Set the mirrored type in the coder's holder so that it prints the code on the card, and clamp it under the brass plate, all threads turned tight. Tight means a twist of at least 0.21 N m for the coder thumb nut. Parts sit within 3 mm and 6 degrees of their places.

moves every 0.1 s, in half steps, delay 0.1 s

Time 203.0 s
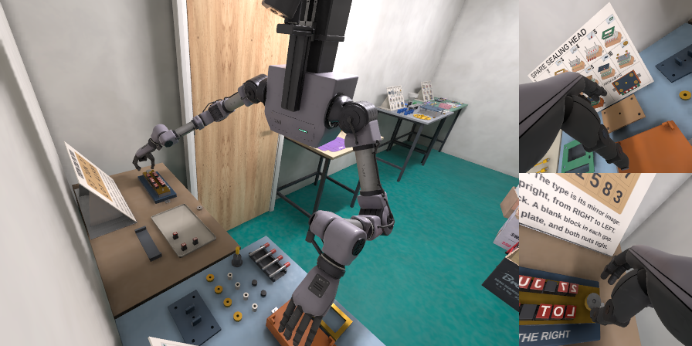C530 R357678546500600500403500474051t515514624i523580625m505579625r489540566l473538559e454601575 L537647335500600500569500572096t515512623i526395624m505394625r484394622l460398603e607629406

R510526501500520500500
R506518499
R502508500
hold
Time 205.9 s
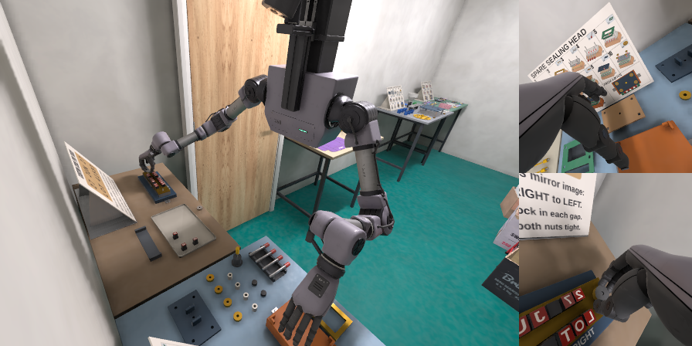C530 R360682547500600500408500539020t515526624i522562625m505560626r489540560l473538555e458612568 L537647335500600500569500572096t515512623i526395624m505394625r484394622l460398603e607629406

R502500500500586500500i499487495r500501497l500501498
R502500500502586500500t503527491i499488496l500501498
R502500500502586498500r500501498l500501498
R502500500500586498500
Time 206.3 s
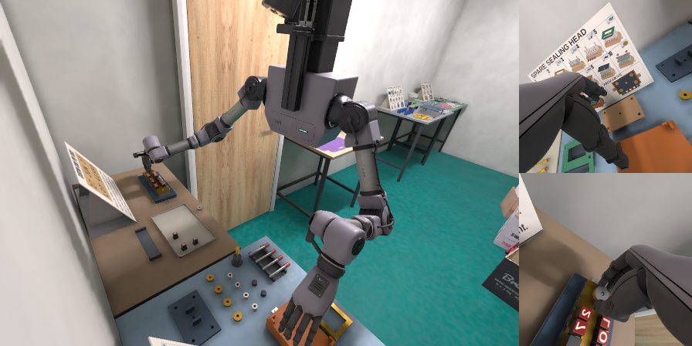C530 R360682547499600500448500586019t515526624i522561625m505560625r488541557l473539552e453619550 L537647335500600500569500572096t515512623i526395624m505394625r484394622l460398603e607629406

R502500500500580500500
R502500498502550500500r500502499l500501499
R500500498502520498500
hold
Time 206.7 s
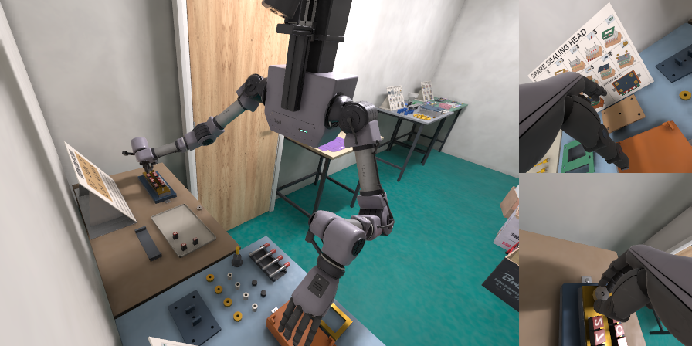C530 R360682547499600500492500600019t514526624i522561625m505560625r488542556l472540551e443616531 L537647335500600500569500572096t515512623i526395624m505394625r484394622l460398603e607629406

Rt503520494i499492497m500488494
Rt503519495m500488495
hold
R500500498t503522493i499491497m500487494
Rt504525492i499490497m500485493
Rt504527491i499488496m500484492
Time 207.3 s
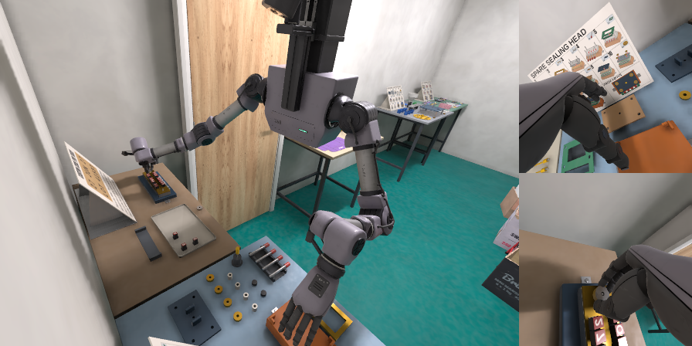C530 R360682547500600500492500600020t515526624i522561625m505560626r488543556l472540551e442616530 L537647335500600500569500572096t515512623i526395624m505394625r484394622l460398603e607629406

R500500498
Rt503524492i499489496m500485493
Rt503527491i499488496m500484492
Rt502514496i500494498m500491496
Rt500499500i500499500m500499500
R502500498i500501500m500501500
hold
Rt501500500i500501500m500500499
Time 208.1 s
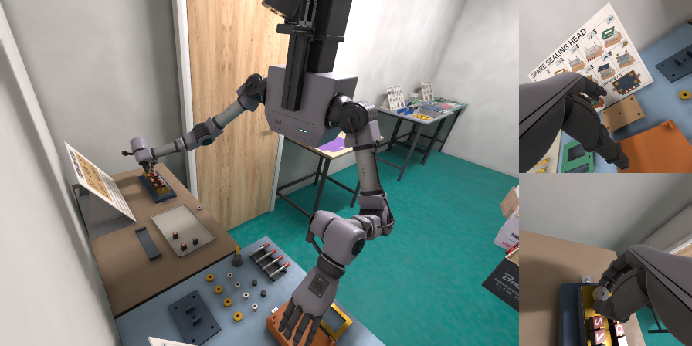C530 R360682547500600500492500600023t515524624i522563625m505561626r488543556l472540551e442616530 L537647335500600500569500572096t515512623i526395624m505394625r484394622l460398603e607629406

Rt500499500m500500499
Rt500495500i500505500m500504500
Rt500493500i501510499m500512499r500498505l500499504
Rt500492500i501513499m500515499r500499505
Ri501508500m500510500r500499505l500499504
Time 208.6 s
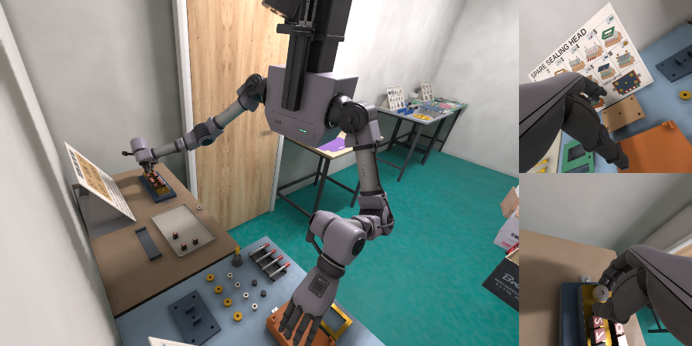C530 R360682547500600500492500600032t515521624i522568625m505567625r488543557l472540551e443616530 L537647335500600500569500572096t515512623i526395624m505394625r484394622l460398603e607629406

Rt499494500r500499505l500499504
Rr500499505l500499504
Rt499494500m500499500r500499504l500499504
hold
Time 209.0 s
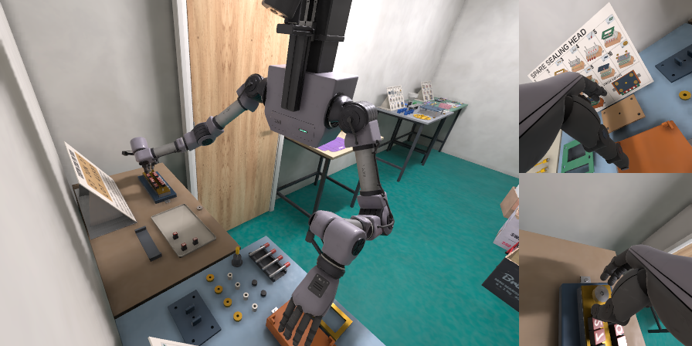C530 R360682547500600500492500600044t516518624i523577625m505577625r489541564l473538557e442616530 L537647335500600500569500572096t515512623i526395624m505394625r484394622l460398603e607629406

R500498498t499494501
R500492496t499493501
R500486496
R502480498t498493500
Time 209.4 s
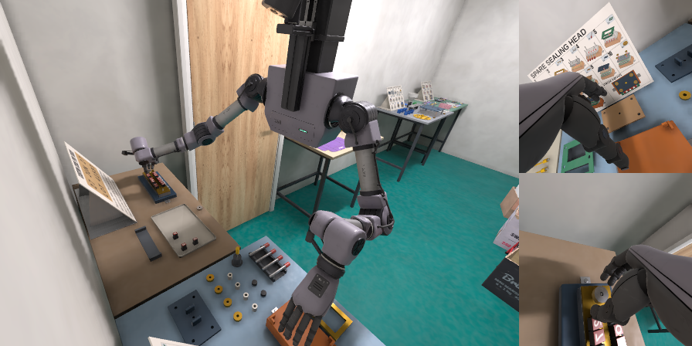C530 R360682547500600500492500600044t516517624i523576625m505576625r489540566l473538559e442616531 L537647335500600500569500572096t515512623i526395624m505394625r484394622l460398603e607629406

R509476493500492500500
R520474486500478500500t497495500
R535480478500464500500t500502500
R548490467500450500500t501506500
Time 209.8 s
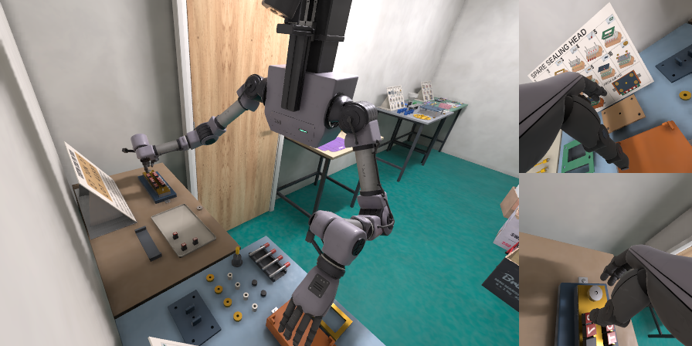C530 R362676545500600500485500599051t514511624i523576625m505576625r489540566l473538559e446618538 L537647335500600500569500572096t515512623i526395624m505394625r484394622l460398603e608629406

R555498462498442500500
R557500458498440498500
R557500458500440498500t500502500
R553500460500440500500
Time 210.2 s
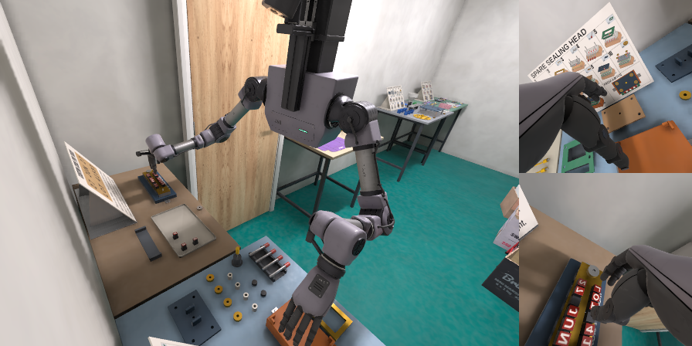C530 R373675537500600500448500585045t515516625i523576625m505576625r489540566l473538559e459621555 L537647335500600500569500572096t515512623i526395624m505394625r484394622l460398603e607629406

R555500460498440500500
R555500462498440500500
R555500460498440500500
R555500458498440500500
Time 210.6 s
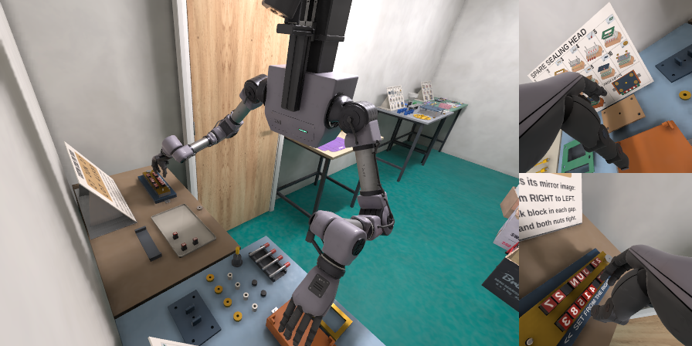C530 R385675529500600500417499555044t515517625i523576625m505576625r489540566l473538559e469619568 L537647335500600500569500572096t515512623i526395624m505394625r484394622l460398603e607629406

R555500458500440500500
R553500460500440500500
R553502460498440498500
R555500460498438498500
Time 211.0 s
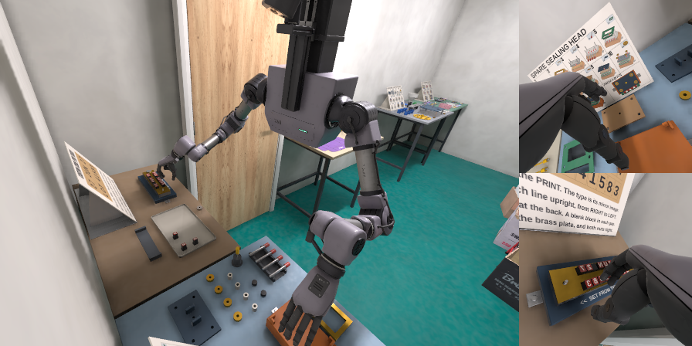C530 R396675520499600501401499515044t515517625i523576625m505576625r489540566l473538559e476615578 L537647335500600500569500572096t515512623i526395624m505394625r484394622l460398603e607629406

R555500460498440500500
R555500458498440500500
R555502458498440500500
R555500460500440500500
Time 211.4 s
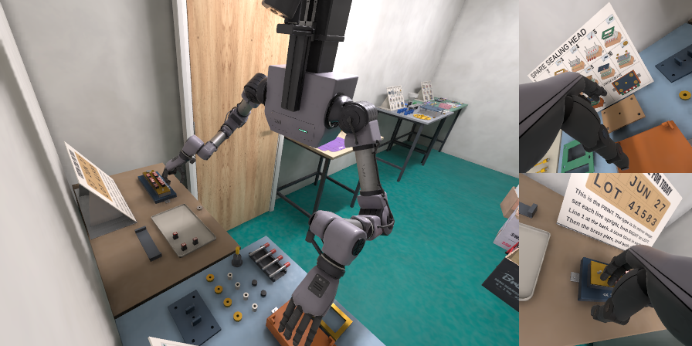C530 R407675512500600500403500476044t515517625i523576625m505576625r489540566l473538559e479610584 L537647335500600500569500572096t515512623i526395624m505394625r484394622l460398603e607629406

R555500460500440500500
R555500458498438500500
R555502458498440498500
R553500460500440498500
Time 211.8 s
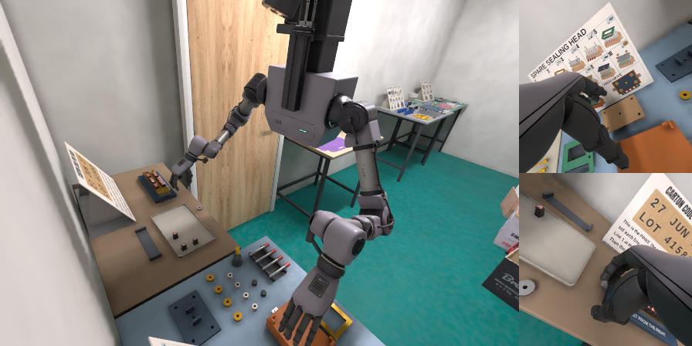C530 R419675504499600500422500437044t515517625i523576625m505576625r489540566l473538559e482608586 L537647335500600500569500572096t515512623i526395624m505394625r484394622l460398603e607629406

R553500458500440500500
R555500458498438500500
R555504458498438498500
R551510459500440498500
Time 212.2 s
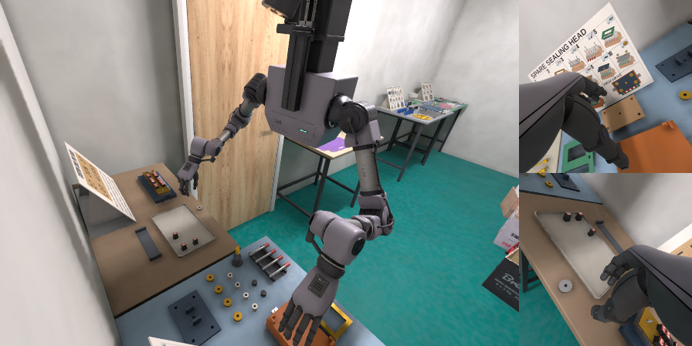C530 R431675495499600500456500410044t515517625i523576625m505576625r489540566l473538559e483611584 L537647335500600500569500572096t515512623i526395624m505394625r484394622l460398603e607629406

R542528466500452500500
R531552475500466500500
R517560488500482498500
R507550495
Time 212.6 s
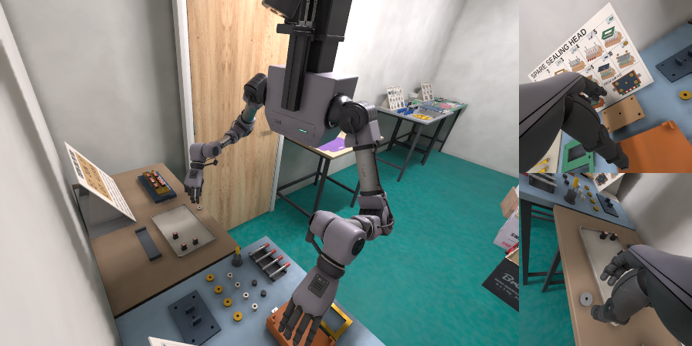C530 R441681487499600500496500400044t515517625i523576625m505576625r489540566l473538559e489621575 L537647335500600500569500572096t515512623i526395624m505394625r484394622l460398603e607629406

R500534500
hold
hold
hold
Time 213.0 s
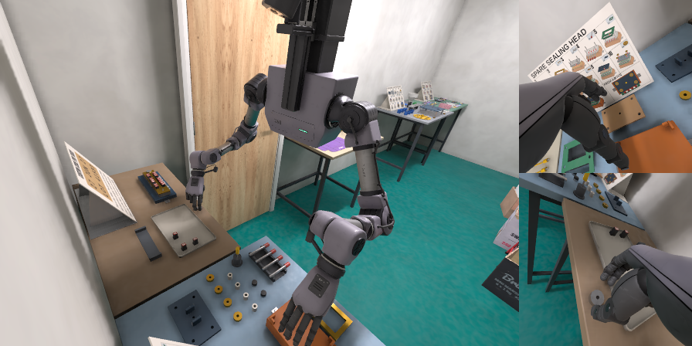C530 R442689486500600500499500400044t515517625i523576625m505576625r489540566l473538559e493626570 L537647335500600500569500572096t515512623i526395624m505394625r484394622l460398603e607629406

hold
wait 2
R500500502
hold
hold
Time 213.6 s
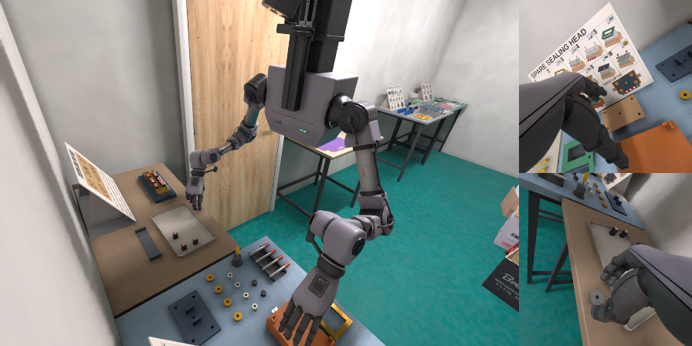C530 R442688487500600500499500400044t515517625i523576625m505576625r489540566l473538559e493626570 L537647335500600500569500572096t515512623i526395624m505394625r484394622l460398603e607629406

hold
R498510500
R498520498
R498522498
R500518500
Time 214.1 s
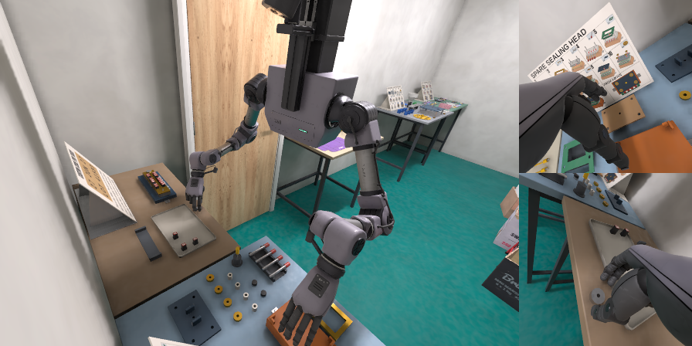C530 R442690486500600500499500400044t515517625i523576625m505576625r489540566l473538559e493627569 L537647335500600500569500572096t515512623i526395624m505394625r484394622l460398603e607629406

R500512502
hold
hold
hold
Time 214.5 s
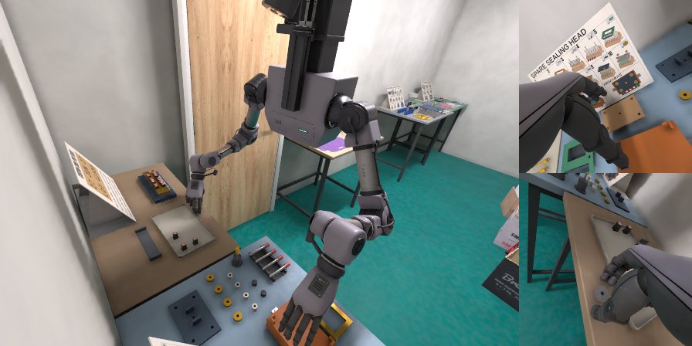C530 R442693487500600500499500400044t515517625i523576625m505576625r489540566l473538559e494628568 L537647335500600500569500572096t515512623i526395624m505394625r484394622l460398603e607629406

Rt500503500i500497500m500496500
Rt500505500i500495500m500495500
Rt500505500m500495500
Rt500505500i500495500m500495500
Rt500504500i500495500m500495500
Rt500505500i500495500m500495500
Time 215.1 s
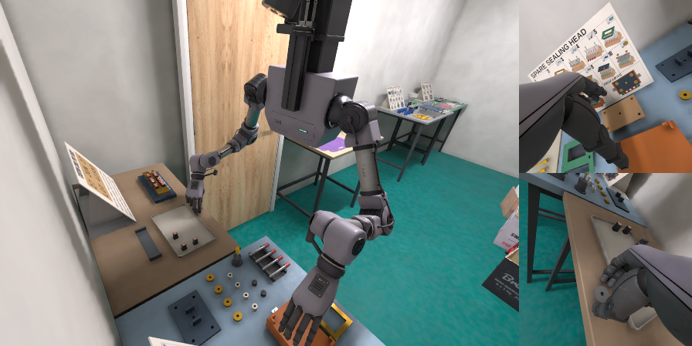C530 R442693486500600500499500400033t515522625i523571625m505570625r489540566l473538559e494628568 L537647335500600500569500572096t515512623i526395624m505394625r484394622l460398603e607629406

Rt500505500i500495500m500495500
Rt500505500i500495500m500495500
Rt500502500i500495500m500495500
Rt500500499i500501500m500495500
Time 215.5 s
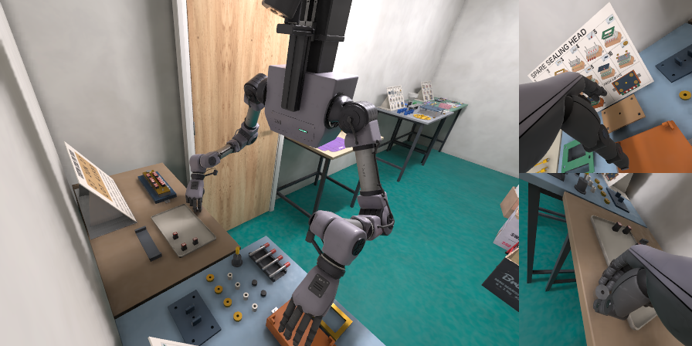C530 R442693486500600500499500400023t515527625i522566626m505564625r489540566l473538559e494628568 L537647335500600500569500572096t515512623i526395624m505394625r484394622l460398603e607629406

Rt501505498i500498499m500499499
Rt501511498i500497499m500498499r500500498l500500498
Rt501510498r500500497
Ri500496499m500498499l500500497
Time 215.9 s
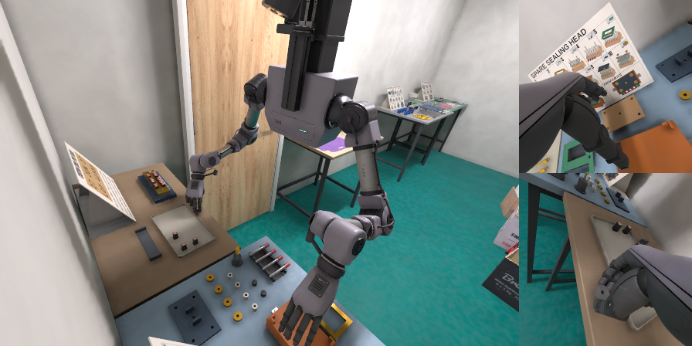C530 R442693487500600500499500400021t515528624i522565625m505562625r489540565l473538559e494628568 L537647335500600500569500572096t515512623i526395624m505394625r484394622l460398603e607629406

R500486500t501507499i500495499r500500497
R500462500r500500497l500500498
R498438502m500497499l500500498
R496420502r500500497l500500498
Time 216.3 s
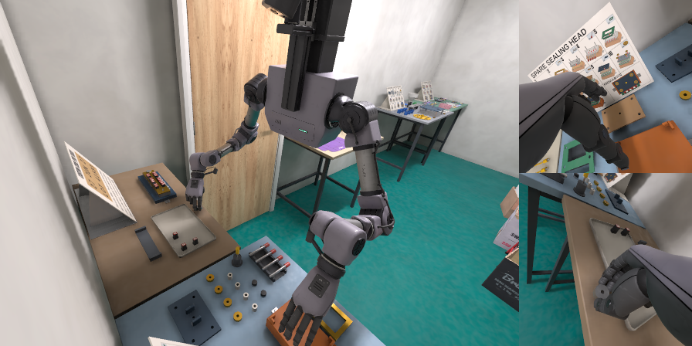C530 R442691486500600500499500400021t515528624i522566626m505563625r489540562l473538556e493626570 L537647335500600500569500572096t515512623i526395624m505394625r484394622l460398603e607629406

R479424508500502500500
R452440519500506500500t501508498r500501498l500501498
R424462528500510500500t501509497i500494498m500496498r500501498
R412486534498512500500t501510497l500501498
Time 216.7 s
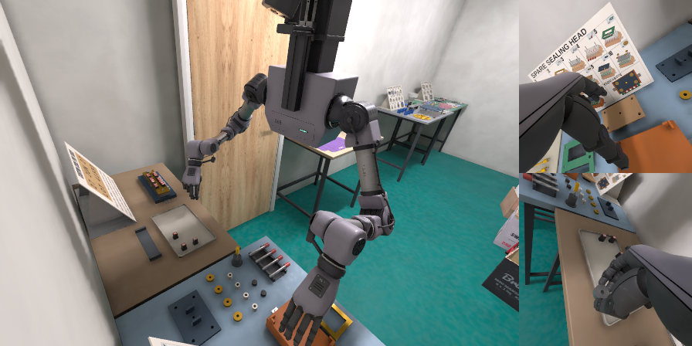C530 R437674488500600500497500400021t515528625i522565626m505563625r488541558l473538554e478613580 L537647335500600500569500572096t515512623i526395624m505394625r484394622l460398603e608629406

R403498537498514500500r500501498l500501498
R403500537500514500500
R401500537500514500500r500501499l500501499
R403500537500514500500
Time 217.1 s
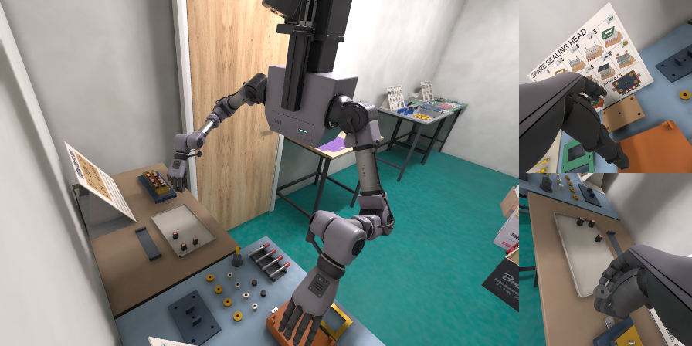C530 R417673496500600500487500401020t515529624i522565625m505562625r488542556l472540551e460596584 L537647335500600500569500572096t515512623i526395624m505394625r484394622l460398603e608629406

R405500538500514502500
R407500536500514502500
R426504528500512500500
R452512519502508500500
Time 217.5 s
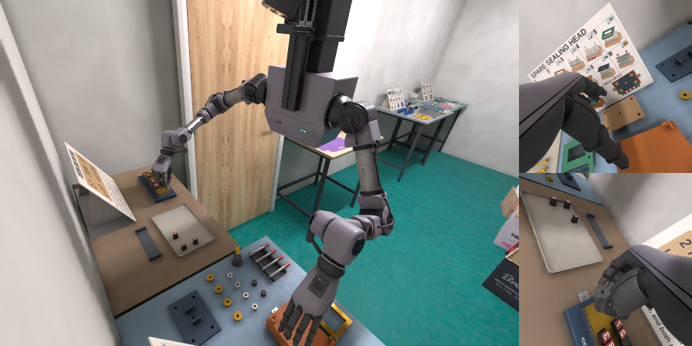C530 R397673504500600499477499403020t515529624i522565625m505562625r488543556l472540551e453592581 L537647335500600500569500572096t515512623i526395624m505394625r484394622l460398603e607629406

R479514508
R494510503
R498502502
hold
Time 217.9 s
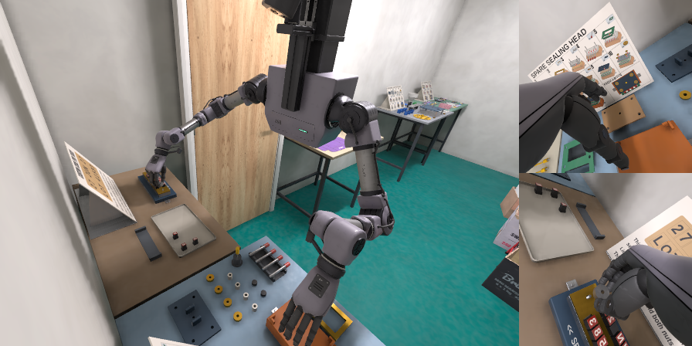C530 R390675507500600500473500404020t515529624i522565625m505562625r488543556l472540551e453597578 L537647335500600500569500572096t515512623i526395624m505394625r484394622l460398603e607629406

hold
R510508499
R516516500
R514520500
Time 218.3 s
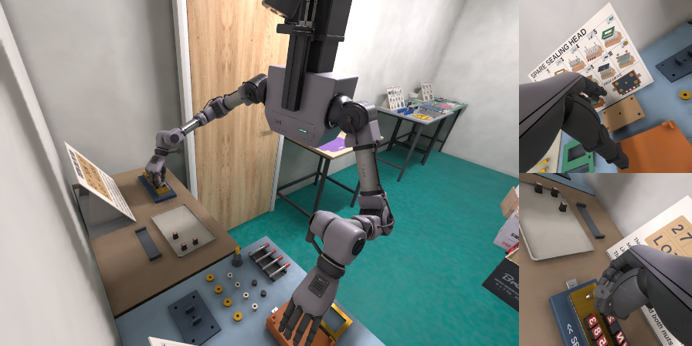C530 R391675507500600500474500404020t515529624i522565625m505562625r488543556l472540551e454597578 L537647335500600500569500572096t515512623i526395624m505394625r484394622l460398603e607629406

R506518499
R500514498
R498510500
R498508500
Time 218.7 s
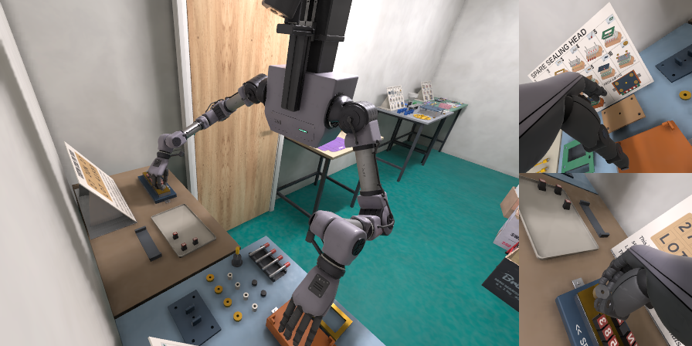C530 R393679507500600500473500404020t515529624i522565625m505562625r488543556l472540551e456601577 L537647335500600500569500572096t515512623i526395624m505394625r484394622l460398603e607629406

R500508500
hold
R500502500
Rt502508498m500497499
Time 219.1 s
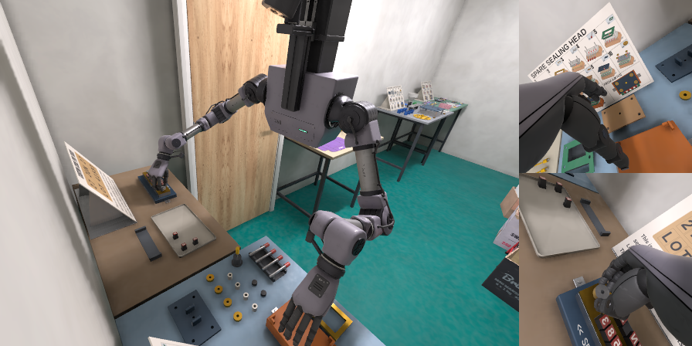C530 R393681507500600500473500404020t515529624i522565625m505562625r488543556l472540551e457603576 L537647335500600500569500572096t515512623i526395624m505394625r484394622l460398603e607629406

Rt502507499i500495499m500498500
Rr500500501l500500501
R500502500m500498499
R500504500500506500500
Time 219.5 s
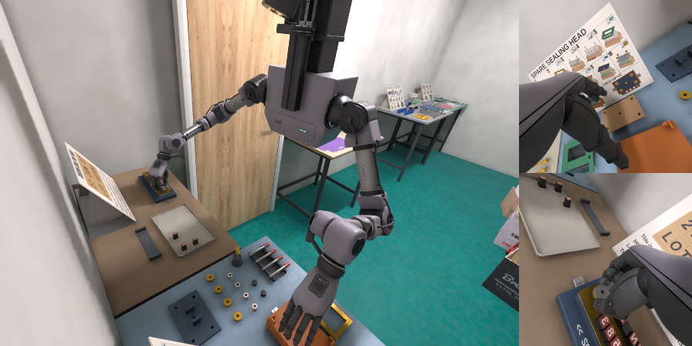C530 R392681506500600500473500404021t515528624i522565625m505562625r488543556l472540551e457603576 L537647335500600500569500572096t515512623i526395624m505394625r484394622l460398603e607629406

R500504502500534500500
R502502502500564500500
R504502500500580500500t501508498
R504502498500584502500t501509497i499493498m500497499
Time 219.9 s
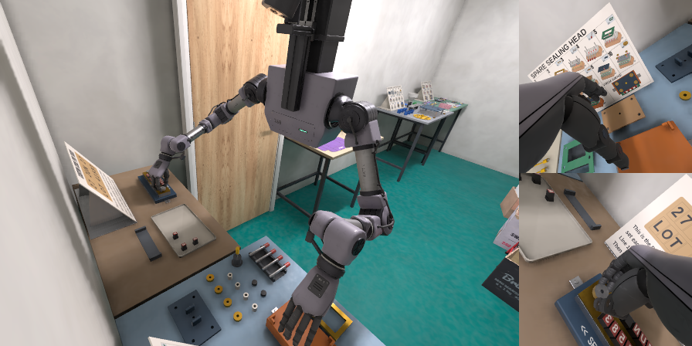C530 R392681507501600501452501412020t515529625i522565625m505562625r488543557l472540552e461605578 L537647335500600500569500572096t515512623i526395624m505394625r484394622l460398603e607629406

R504502498500584502500l500500499
R502502498500584502500r500500499
R502498498500560502500t503509498
R502494498500526500500
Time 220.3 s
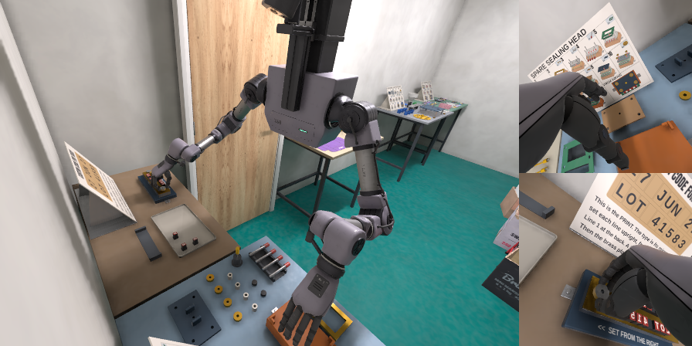C530 R393681507500600500410500456019t514529624i522565625m505562625r488543557l472540551e473617573 L537647335500600500569500572096t515512623i526395624m505394625r484394622l460398603e607629406

hold
hold
Rt503507498i499494498
R500498498t501503499i500497499m500498499
Rt500499500i500501500m500501500
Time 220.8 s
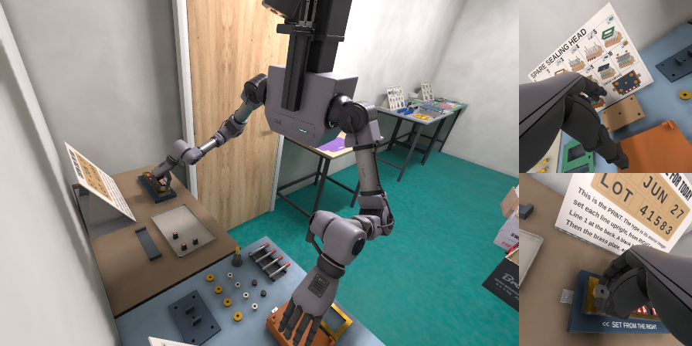C530 R393681507500600500406500467020t514530624i522565625m505563625r488543556l472540551e475620571 L537647335500600500569500572096t515512623i526395624m505394625r484394622l460398603e607629406

R500498498500492500500
R500500498500460500500t500499500i500501500m500501500
R496500500500432500500i500501500m500501500
R476504501500448500500t500498500i500502500m500502500
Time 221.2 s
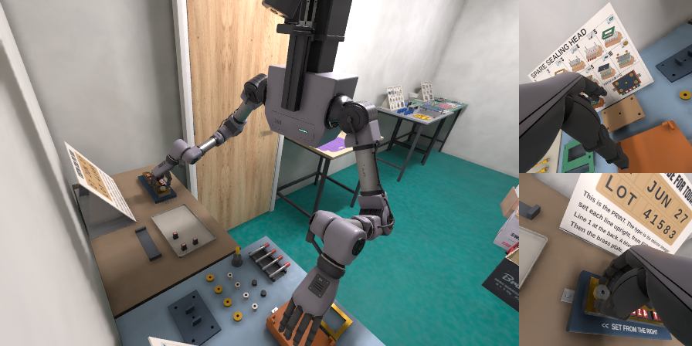C530 R393681506500600500410500456023t514528624i522567625m505565626r488543556l472540551e473617573 L537647335500600500569500572096t515512623i526395624m505394625r484394622l460398603e607629406

R460506500498480500500t500494500i501505500m500507500r500499502l500499502
R470504497t501492500i501508500m500510500r500499505l500499504
Rt502490499i501510500m500511500r500497506l500499504
Rt502492499m500508500r500498506l500499505
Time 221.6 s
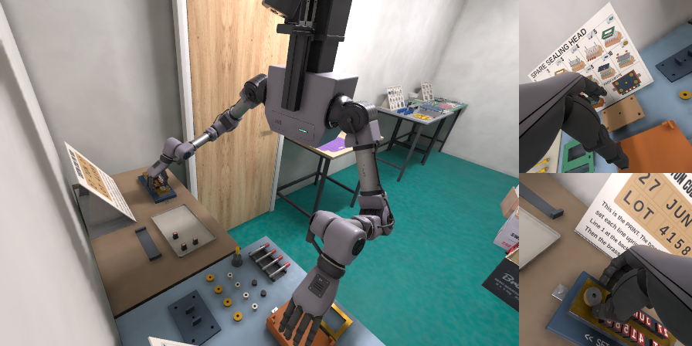C530 R387682507500600500423500436039t514518625i523572625m505571626r488542558l472539553e466613573 L537647335500600500569500572096t515512623i526395624m505394625r484394622l460398603e607629406

Rt501495500r500499505l500499504
Rt500500501l500499504
Rt500503501r500500502
R500502502r500500501
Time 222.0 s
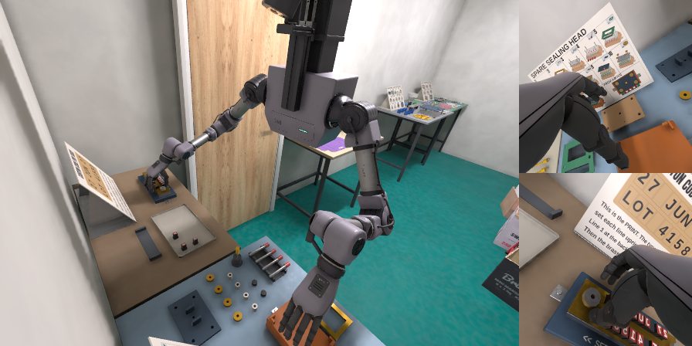C530 R387682507500600499423500436053t515511624i523579625m505579626r489540565l473538558e466613573 L537647335500600500569500572096t515512623i526395624m505394625r484394622l460398603e607629406

hold
hold
hold
R503500494
R505500489
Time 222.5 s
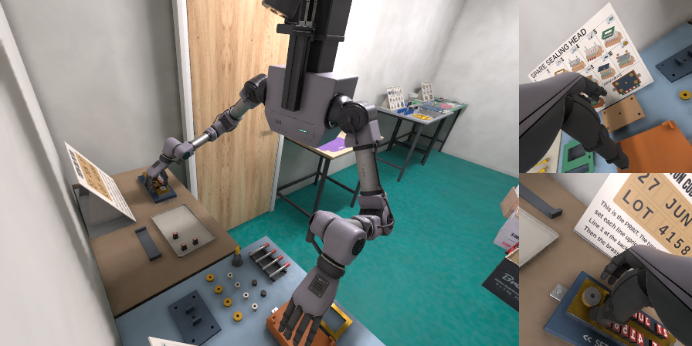C530 R387682507500600500423500436050t516514625i523579625m505579626r489540566l473538560e466613573 L537647335500600500569500572096t515512623i526395624m505394625r484394622l460398603e607629406

R510500485
R512500481
R511498477
R507498473t502503499
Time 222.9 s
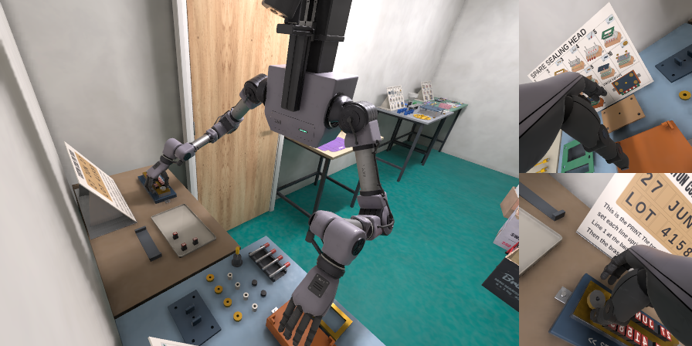C530 R389682505500600500423500436052t513512625i523579625m505579626r489540566l473538560e468616572 L537648335500600500569500572096t515512623i526395624m505394625r484394622l460398603e607629406

R499498472
R491500473t503507499
R480498478t502509500
R474496485t501511500
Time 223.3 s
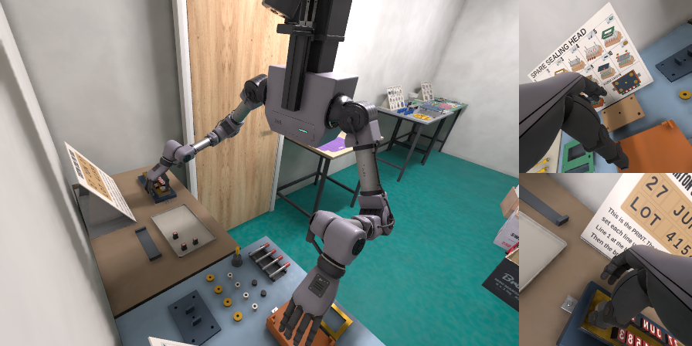C530 R390682500501600500423500436056t515508624i523579625m505579626r489540566l473538560e469620567 L537647335500600500569500572096t515512623i526395624m505394625r484394622l460398603e607629406

R470496499t499512500
R470498513t496510499
R477500524
R487500529t493500500
